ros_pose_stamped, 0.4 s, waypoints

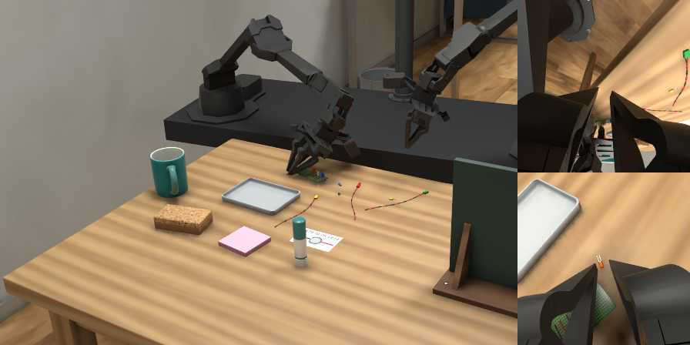R 404 -70 11, 38 -48 -79, -78 -63 1, 16. L 298 177 74, 16 -37 -91, 96 25 7, 16. Camera 1861 679 791, -78 -45 -43, -47 88 -7
right_pose: {position: {x: 0.4044, y: -0.0699, z: 0.0114}, orientation: {x: 0.855, y: -0.406, z: 0.290, w: 0.144}}
right_gripper: {position: 0.0159}
left_pose: {position: {x: 0.2982, y: 0.1767, z: 0.0744}, orientation: {x: 0.603, y: 0.771, z: -0.099, w: 0.182}}
left_gripper: {position: 0.0156}

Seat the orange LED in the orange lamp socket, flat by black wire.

right_pose: {position: {x: 0.4080, y: -0.0725, z: 0.0134}, orientation: {x: 0.877, y: -0.360, z: 0.297, w: 0.117}}
right_gripper: {position: 0.0155}
left_pose: {position: {x: 0.2983, y: 0.1766, z: 0.0744}, orientation: {x: 0.598, y: 0.775, z: -0.100, w: 0.180}}
